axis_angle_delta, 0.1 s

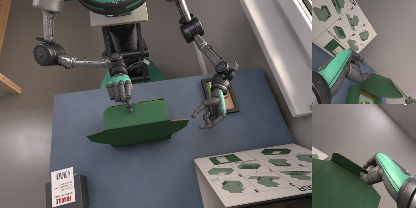R 604 18 1060, 96 7 -26, 25 2 97, 0, tips 15 39 121, 16 57 125, 6 45 63, -10 43 56, -22 41 51. L 657 240 998, 38 -92 -5, -91 -38 13, 17, tips 15 -24 124, 15 -69 125, 6 -43 74, -10 -41 66, -21 -39 60. Base. Camera 844 66 1626, -40 6 -92, 15 99 0

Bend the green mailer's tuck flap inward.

right position: -0.5 0.0 1.6; rotation: -0.11 0.99 0.00 6.1; gripper: 0.9; thumb: 0.0 -1.1 0.1; index: -0.1 1.1 -0.1; middle: 0.0 0.0 0.3; ring: 0.0 -0.1 0.3; little: 0.0 -0.2 0.4
left position: 0.0 0.0 -0.1; thumb: 0.0 0.0 0.0; index: 0.0 0.1 0.0; middle: -0.1 0.0 0.0; ring: 0.0 0.0 0.0; little: 0.0 0.0 0.0
base: 0.0 0.0 0.0
